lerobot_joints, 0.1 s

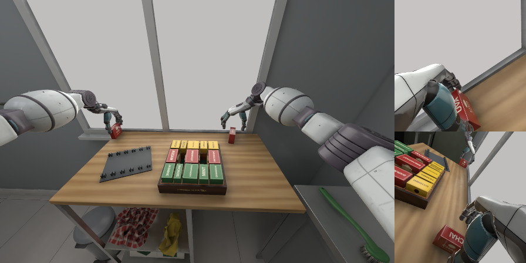R joints 108 28 -71 47 106 -78 -62, 943 -200 1010, 0 0 -100, 23 97 0, 93, tips 21 1 154, 30 114 154, 5 114 154. L joints 115 51 -92 53 91 -51 0, 951 567 996, -1 1 -100, -100 2 1, 86, tips 22 -3 153, 30 -110 155, 5 -109 154. Torso joints 447. Base. Head 2 32. Camera 222 3 1424, 85 3 -53, 3 -100 0
{"right_j1.pos": 108.0, "right_j2.pos": 28.2, "right_j3.pos": -70.6, "right_j4.pos": 46.8, "right_j5.pos": 106.1, "right_j6.pos": -77.6, "right_j7.pos": -62.3, "right_grip.pos": 78, "right_thumb_x.pos": 21.3, "right_thumb_y.pos": 1.4, "right_thumb_z.pos": 153.5, "right_index_x.pos": 29.8, "right_index_y.pos": 114.4, "right_index_z.pos": 154.4, "right_middle_x.pos": 5.5, "right_middle_y.pos": 114.2, "right_middle_z.pos": 154.5, "left_j1.pos": 115.1, "left_j2.pos": 51.5, "left_j3.pos": -91.8, "left_j4.pos": 52.8, "left_j5.pos": 90.5, "left_j6.pos": -50.7, "left_j7.pos": 0.1, "left_grip.pos": 72, "left_thumb_x.pos": 21.5, "left_thumb_y.pos": -2.9, "left_thumb_z.pos": 153.4, "left_index_x.pos": 30.0, "left_index_y.pos": -110.1, "left_index_z.pos": 155.5, "left_middle_x.pos": 5.5, "left_middle_y.pos": -108.6, "left_middle_z.pos": 154.2, "t1.pos": 446.9, "forward.pos": 0.0, "left.pos": 0.0, "turn_left.pos": 0.0, "pan.pos": 1.9, "tilt.pos": 32.1}

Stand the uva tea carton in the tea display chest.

{"right_j1.pos": 108.0, "right_j2.pos": 28.4, "right_j3.pos": -70.6, "right_j4.pos": 47.1, "right_j5.pos": 106.1, "right_j6.pos": -77.6, "right_j7.pos": -62.2, "right_grip.pos": 78, "right_thumb_x.pos": 21.3, "right_thumb_y.pos": 1.5, "right_thumb_z.pos": 153.5, "right_index_x.pos": 29.9, "right_index_y.pos": 114.6, "right_index_z.pos": 154.3, "right_middle_x.pos": 5.5, "right_middle_y.pos": 114.4, "right_middle_z.pos": 154.5, "left_j1.pos": 116.9, "left_j2.pos": 51.8, "left_j3.pos": -93.4, "left_j4.pos": 53.6, "left_j5.pos": 91.2, "left_j6.pos": -51.2, "left_j7.pos": 0.6, "left_grip.pos": 60, "left_thumb_x.pos": 19.5, "left_thumb_y.pos": -16.9, "left_thumb_z.pos": 153.4, "left_index_x.pos": 29.9, "left_index_y.pos": -105.5, "left_index_z.pos": 155.7, "left_middle_x.pos": 5.7, "left_middle_y.pos": -99.7, "left_middle_z.pos": 153.2, "t1.pos": 447.0, "forward.pos": 0.0, "left.pos": 0.0, "turn_left.pos": 0.0, "pan.pos": 1.9, "tilt.pos": 32.1}
